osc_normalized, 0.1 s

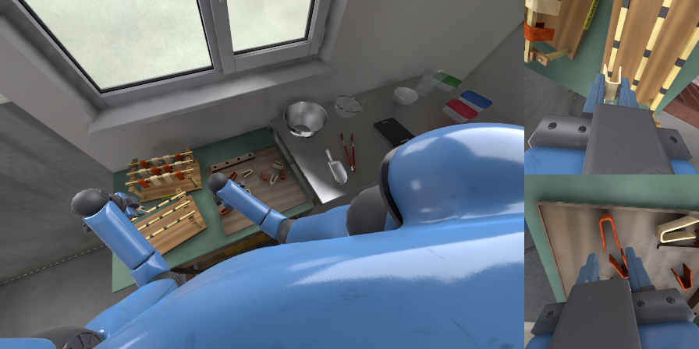R 434 10 78, 0 0 -100, 97 25 0, 42. L 489 340 207, 24 0 -97, -95 -22 -23, 23. Base. Camera 93 -26 877, 47 -19 -86, -38 -92 0

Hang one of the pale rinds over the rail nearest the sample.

[0.000, 0.000, 0.000, 0.000, 0.000, 0.000, 0.10, 0.002, 0.010, -0.006, 0.000, 0.000, 0.000, 0.55, 0.000, 0.000, 0.000]
